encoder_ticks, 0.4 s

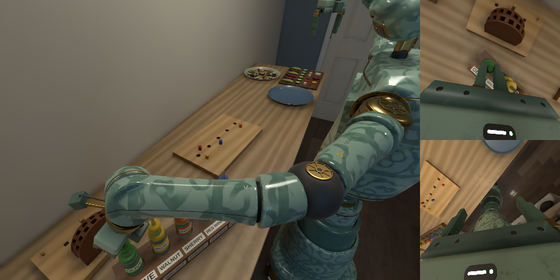R joints 164 57 -115 107 -105 148 -155, 308 -305 461, 0 0 -100, -56 -83 -1, 110. L joints 106 81 -101 49 -104 79 -39, 443 744 196, 41 13 -90, 28 -96 -1, 15. Torso joints 386. Base. Camera 131 814 653, 47 -64 -61, -82 -57 -2
3913,2699,738,3267,851,3727,286,110,3258,2966,894,2609,862,2947,1601,15,386,0,0,2048

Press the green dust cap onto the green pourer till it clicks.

3910,2694,740,3264,853,3726,288,110,3236,2958,889,2595,884,2933,1597,0,385,0,0,2048
